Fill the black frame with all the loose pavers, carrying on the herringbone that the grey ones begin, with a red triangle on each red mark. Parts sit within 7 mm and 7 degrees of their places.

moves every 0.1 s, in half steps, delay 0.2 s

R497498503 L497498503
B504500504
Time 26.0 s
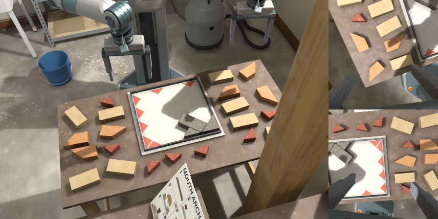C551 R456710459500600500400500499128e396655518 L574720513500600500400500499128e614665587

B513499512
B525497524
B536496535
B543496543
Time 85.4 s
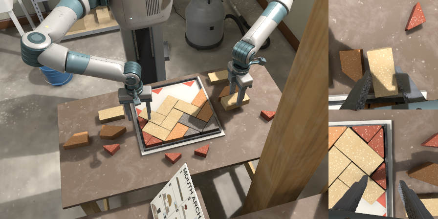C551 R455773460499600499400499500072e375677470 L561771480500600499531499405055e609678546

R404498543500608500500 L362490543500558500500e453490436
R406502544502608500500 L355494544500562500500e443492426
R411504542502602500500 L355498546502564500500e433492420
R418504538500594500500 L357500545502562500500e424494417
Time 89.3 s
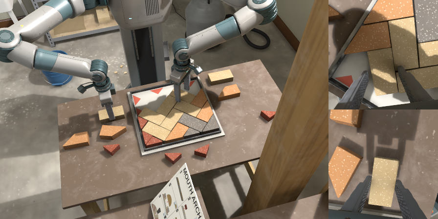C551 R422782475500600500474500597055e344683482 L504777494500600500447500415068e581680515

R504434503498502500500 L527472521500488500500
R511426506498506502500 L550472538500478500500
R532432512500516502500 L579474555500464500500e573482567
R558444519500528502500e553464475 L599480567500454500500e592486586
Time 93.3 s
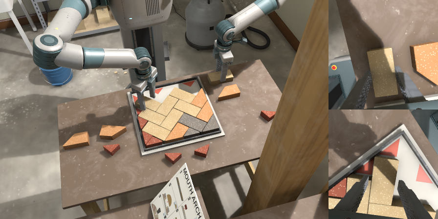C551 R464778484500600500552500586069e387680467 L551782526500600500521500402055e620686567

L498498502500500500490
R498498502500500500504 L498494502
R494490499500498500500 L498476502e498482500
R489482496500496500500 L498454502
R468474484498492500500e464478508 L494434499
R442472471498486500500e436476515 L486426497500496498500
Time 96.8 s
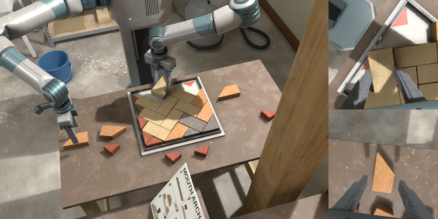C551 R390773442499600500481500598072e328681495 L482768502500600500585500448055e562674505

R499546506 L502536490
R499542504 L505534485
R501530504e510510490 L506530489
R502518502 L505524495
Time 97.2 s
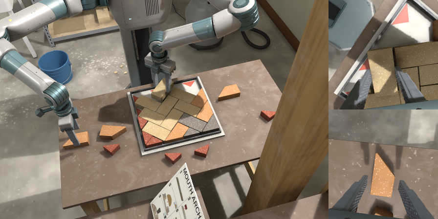C551 R390779442500600500481500598072e328683495 L481773500500600500585500448055e562677504

L504514501
R500502502500500500460 L502508502500500500513
R502498502500500500460
R502498502500500500460
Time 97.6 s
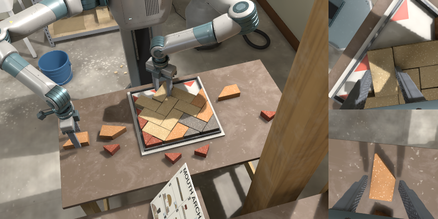C551 R390782442501600500481500598072e329684494 L482777499500600500585500448055e562681504

R502498502500500500490
R502498502500500500490
R502498502500500500490
R502494502 L502498502
R502476502 L504490499
R501454504 L507480493500502500487
R505434505500502500500 L518472471500508500500
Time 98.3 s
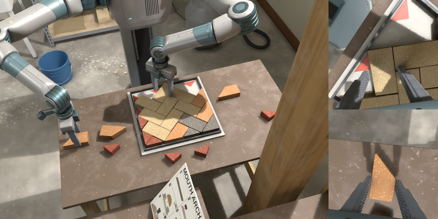C551 R390782442501600500481500598055e329684494 L482777499500600500585500448068e562682504

R510426512500504500500 L530472447500514500500
R531432528500508500500 L546474415498520500500e528486515
R554442547500514502500 L561478391500526500500e528492515
R584462573500524502500e526472480 L568484376500530500500e526498513
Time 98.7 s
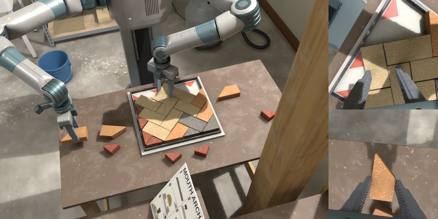C551 R391772443501600500482500598055e328682496 L485773493500600501582500443055e564679505

R607476591500530500500e540476469 L573492371500530500500e517510507
R621490606500534498500e552480459 L571496371498530500500
R624494611500536498500e568482450 L571498371498530500500
R626496611502536498500e582482442 L571498371498532500500
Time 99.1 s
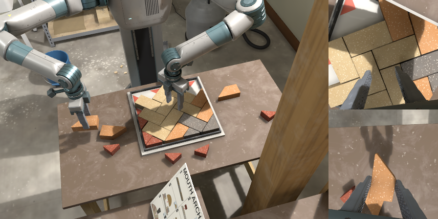C551 R405766455500600499496501600055e331677494 L496771472500600501571501430055e569679508

R626496611502536498500e597484437 L571498371498532500500
R628496611502536498500e614486434 L571500369498532500500
R628498611500536498500e628488434 L569502370496532499500
R627500613500536498500e640492437 L566504376496530499500
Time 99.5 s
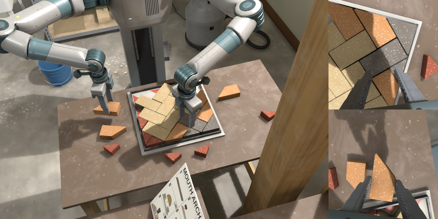C551 R426766474500600499518501598055e343673484 L509771449500600502557501418055e568682507

R626502611500536498500e653496441 L559506389496528499500
R621504606502534498500e660502450 L546504415496520499500
R610506598502530498500e654506462 L531504443496514499500
R585506577502524498500e621510476 L516502470
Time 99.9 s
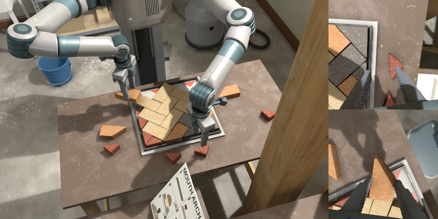C551 R447767492500600499539501592055e367671473 L520772427500600501542501409055e560687502

R559504556500516498500e586510488 L506500489498504498500
R531500530
hold
R503498505
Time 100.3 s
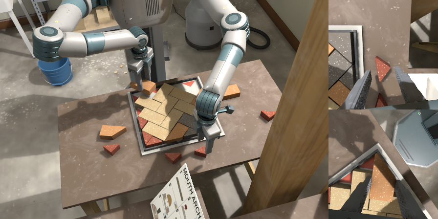C551 R462768504500600499551500586055e390672468 L523773422500600501538501407055e554690500

hold
hold
R499512496500500502500 L500516502498496502500
R498526491502500502500 L500534500498494502500
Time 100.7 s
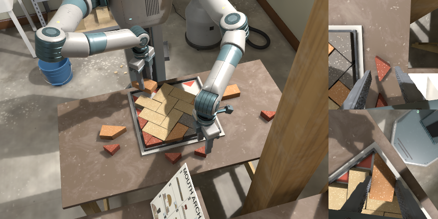C551 R462768505501600500551500586055e392672468 L523773422501600500538500407055e554690500

R499536486 L500548500500494502500
R503534484 L500544498500496500500
R502530488 L498530500
R501526496 L499518504
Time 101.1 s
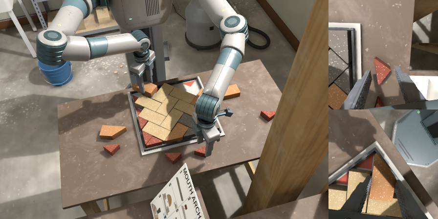C551 R462773503499600501551500586055e392675467 L523778421500600500540500408055e554693500

R500516502
R502508502498500500513 L499502504500500500460
R502502502 L500498502500500500460
L500498502500500500460
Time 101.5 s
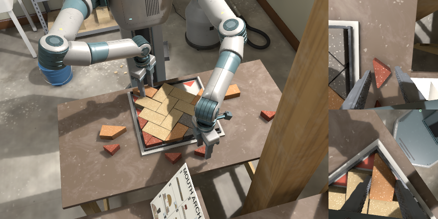C551 R463777502500600501551500586055e392680467 L523782421500600500541500409055e553696500

L500498502498500500490
L499498504498500500490
L499498504500500500490
R500498502 L499494504
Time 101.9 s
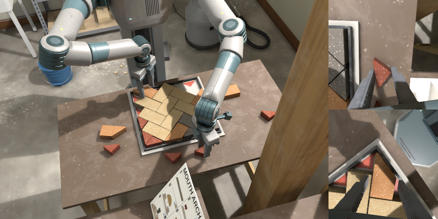C551 R463778502500600500551500586068e393680467 L523782421500600500541500409038e552696500

R498490498 L500476502
R494482491500498500487e487482504 L499454504
R484474468500492500500 L499434506
R469472439500484500500 L495428513
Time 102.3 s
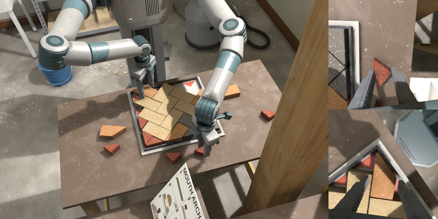C551 R463777502500600500551500586068e392680467 L523781421500600500541500409038e553696500

R453474404500476500500 L484436534500502500500
R440478377500470500500 L469448557500504500500
R431484359500466500500e402496524 L451466590500506500500
R428490354500464500500e414498525 L440478615502506500500
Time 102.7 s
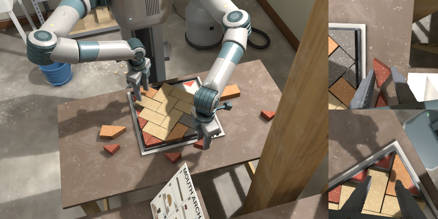C551 R457773490500600500542500591055e383675468 L521769424500600500540500408038e556689501

R428494352498464500500 L433490632502506502500
R428498354498462502500 L430496635502508502500
R428500352498462502500 L428498635502508502500
R430502353498462502500 L428498637504508501500e511480508
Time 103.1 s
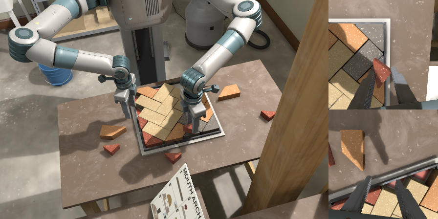C551 R445771465500600501523499597055e367675473 L511766443500600499537499407038e566682505

R433504359498466500500 L428500637504508501500e500482502
R438504373498468500500 L428498637502508500500e492482499
R453504402498476502500 L428500637502508500500e489486496
R470504433498482502500 L428500637502508500500
